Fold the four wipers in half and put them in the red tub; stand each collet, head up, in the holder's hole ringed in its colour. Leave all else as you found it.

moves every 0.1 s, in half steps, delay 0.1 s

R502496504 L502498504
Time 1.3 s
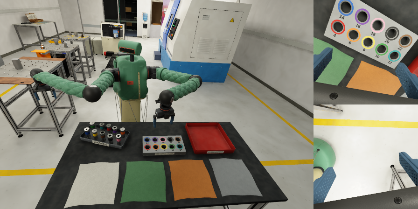C534 R284680516500600500406500467110e399630473 L521668440500600500594500534110e591630545

R502494504 L502494504
R502488504e513500499 L502486504e489498490
R501478502e513490499 L502476504e491488489
R499466503e513480499 L502468504e491478489
R500458504e513474499 L502460504e489470490
R502452504e513468500 L502452504e488466488
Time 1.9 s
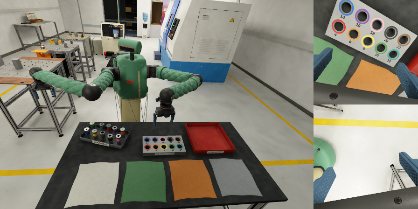C534 R284674516500600500406500467110e399624473 L521662440500600500594500534110e591624545

R502444504e513464500 L501442502e488462488
R501444502e513464499 L501446502e488462488
R501446502e513464499 L502448504e489460490
R502454504e513466499 L500454504e489464490
R502454504e513468499 L502454504e489466490
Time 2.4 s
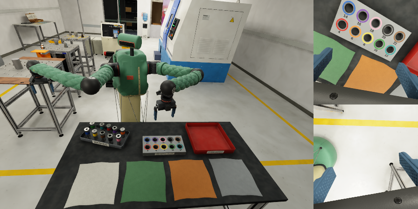C534 R284662516500600500406500467110e399612473 L521650440500600500594500534110e591612545

R502456504e514470498 L501456502e488468488
R501454502e514468498 L502454504e489466490
R501456502e514468498 L502456504e489466490
R502456504e513470499 L502456504e489466490
R502456504e513470499 L502456504e488468488
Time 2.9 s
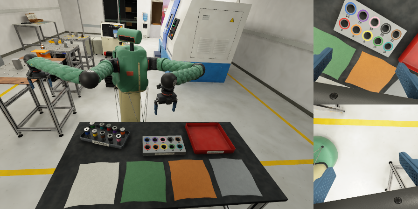C534 R284650516500600500406500467110e399601473 L521638440500600500594500534110e591601545

R502454504e513468499 L502456504e488466488
R502454504e514468498 L502454504e488466488
R502452504e514466498 L502452504e488464488
R500452504e514466498 L500452504e488464488
R500450504e513466499 L500452504e488462488
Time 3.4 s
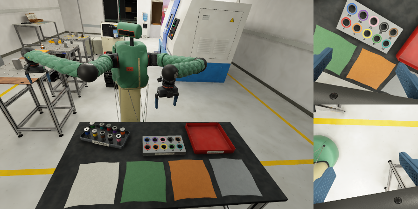C534 R284639516500600500406500467110e399589473 L521627440500600500594500534110e591589545

R502452504e514466498 L502452504e488462488
R501450502e515464500 L502450504e488462488
R501452502e515466500 L502452504e488464488
R502454504e514468498 L501454502e488466488
R502452504e514468498 L501454502e488464488
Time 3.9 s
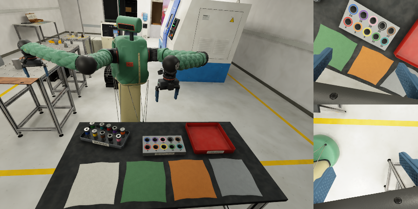C534 R284627516500600500406500467110e399577473 L521615440500600500594500534110e591577545

R502452504e514466498 L502454504e488462488
R502458504e514468498 L502458504e489464490
R500470504e514478498 L502468504e490474487
R500480504e514490498 L502480504e488488488
R502488504 L502490504
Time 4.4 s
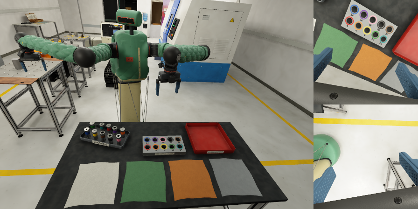C534 R284618516500600500406500467110e399568473 L521606440500600500594500533110e591567545

hold
hold
hold
hold
L510494517
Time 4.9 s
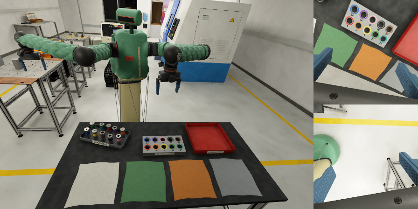C534 R284618516500600500406500467110e399568473 L521605440500600500594500534110e591567545

L521496532500502500500
L535496548
L546498562500504500500
L556496578500506500500e554510550
L562496588500506500500e561512562
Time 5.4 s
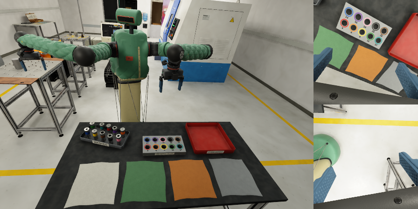C534 R284617516500600500406500467110e399568473 L530606453501600500595499531110e603569556

L566496591501506502500e562512568
L566496591501506502500
L563496590500506500500
L564498592500506500500
L566498591502506499500e551516578
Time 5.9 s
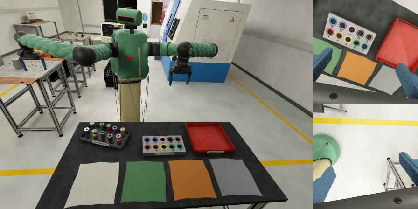C534 R284617517500600500406500467110e399568473 L546605476500600499597500525110e620571578

L569498594502506499500e550514585
L567496593501506502500e543510584
L563498590501504502500
L560496583500504500500
L550498570502504499500
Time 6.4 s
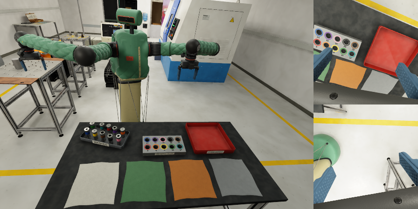C534 R284617517500600500406500467110e399568473 L563605499500600499598500521110e632574604

R498498501 L537498551502504499500
L523498536
L511498519
hold
hold
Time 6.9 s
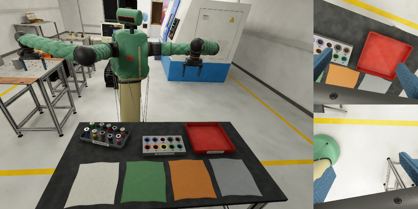C534 R284617517500600500406500467110e399568473 L569606508500600499598500519110e635576613

L496496502
hold
hold
L498496505
L498494505
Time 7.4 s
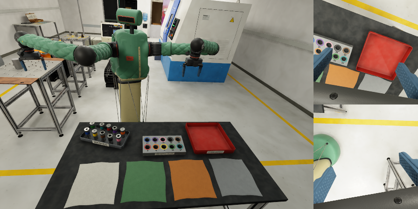C534 R284617517500600500406500467110e399568473 L569605508500600500598500519110e635576613

hold
L497496503
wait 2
L499496503
R500498504
R503498505504502498500e520504500
R508500507507504497500e522502501
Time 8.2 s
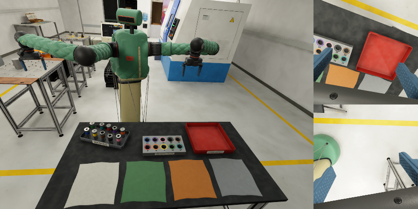C534 R284617517500600501406500467110e399568473 L569605508500600500598500519110e635576613

R511500510511506495500e525498502
R516498515515508493500e528494503
R519496518519510493500e530494504
R523496520523512494500e533492505
R523492522526512495500e534488506
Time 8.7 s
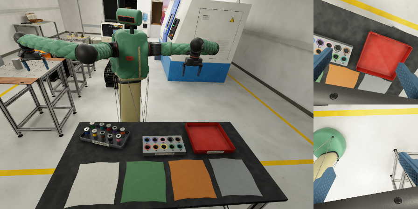C534 R289617520506598516403510476110e403564474 L569605508500600500598500519110e635576613

R524488524531512495500e535484508
R525482526533512496500e540478510
R523476527537512499500e543476511
R522468529540510501500e543480511
R519464527542508505500e543478513
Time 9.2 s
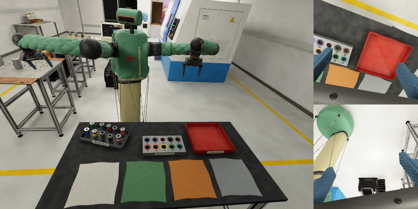C534 R295613526511591541402516489110e410556477 L569605508500600500598500519110e635576613

R514456525545506508500e549474515
R510448522545504512500e545474517
R504440518545500517500e546474519
R497434512544496519500e547472520
R492428506544494524500e545474521
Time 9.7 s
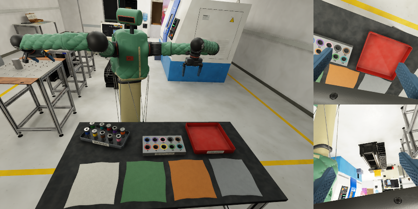C534 R298599532502566575400505498110e420546482 L569605508500600500598500519110e635576613

R488420499543490526500e546472523
R484418490542486529500e546472523
R480418481538482531500e543476522
R476416471535478532500e544476524
R475416465530476532500e544478524
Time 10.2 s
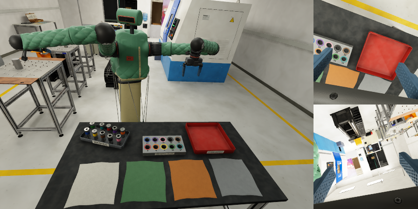C534 R295577527476533591404481482110e429536489 L569605508500600500598500519110e635576613

R476416458527474534500e540478526
R479420455524472533500e538480525
R480422447521470532500e537482523
R484424446518470529500e534484522
R486432445514472526500e530486522
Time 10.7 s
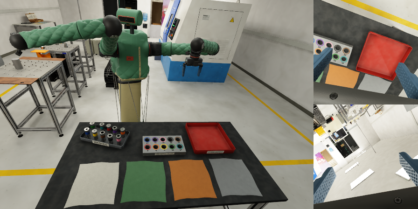C534 R291558515450506587419461456110e437528497 L569605508500600500598500519110e635576613

R488438446514472525500e526490519
R491442447510474522500e525492517
R494450452508476518500e524494513
R495456456508478516500e521496512
R497464464507482515500e518496510
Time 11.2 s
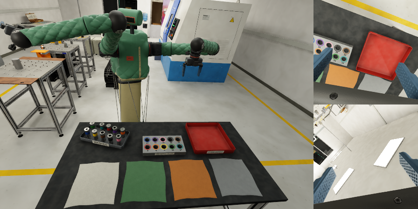C534 R290543501432487572440452436110e442523502 L569605508500600500598500519110e635576613

R497472470503484512500e514500507
R498478477502488508500e513502505
R499486487502492504500e510506502
R496492495e506508499
Re502510495
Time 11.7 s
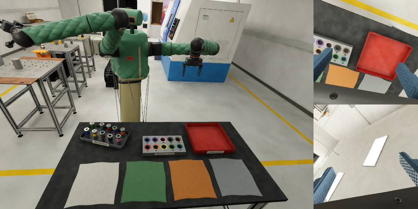C534 R290537495426479564452449428110e444522505 L569605508500600500598500519110e635576613

hold
R496500502
hold
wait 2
R494498505
R492498506
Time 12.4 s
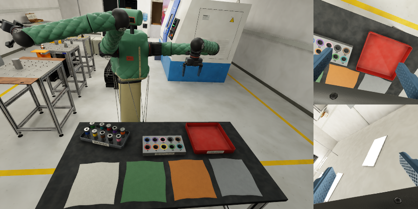C534 R290537495426479564452449428110e444522505 L569605508500600500598500519110e635576613

hold
hold
hold
Re506520489
Re517554475
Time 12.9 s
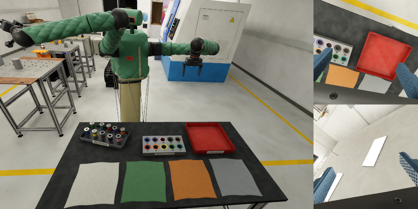C534 R290537495426479564452449428110e444522504 L569605508500600500598500519110e635576613

Re526584461
Re525596458
R496500500e521596460
Re517600461
Re513596466
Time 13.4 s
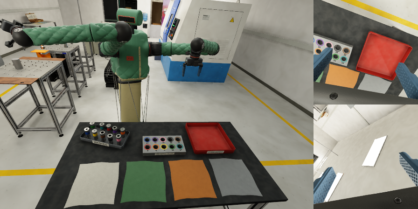C534 R290537495426479564452449428110e450544495 L569605508500600500598500519110e635576613

Re510594469
Re506594471
Re504592474
Re500592476
Re494588478
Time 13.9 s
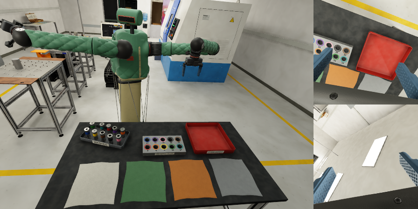C534 R290537495426480564452449428110e450566487 L569605508500600500598500519110e635576613

Re491588480
Re490588483
Re491590484
Re484592485
Re481588487
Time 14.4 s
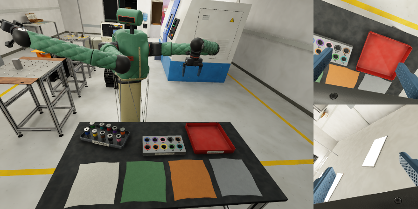C534 R290537495426480564452449428110e446586483 L569605508500600500598500519110e635576613

R496500502e478586490 Le496502486
Re479582492
Re475584494
Re469586494
Re465582496
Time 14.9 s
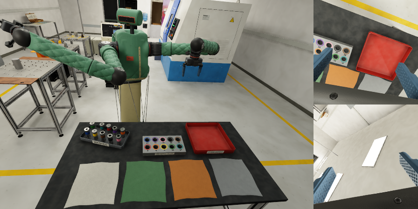C534 R290537495426480564452449428110e438605480 L569605508500600500598500519110e635575613

Re462584498
Re458584499
Re463568501
hold
hold
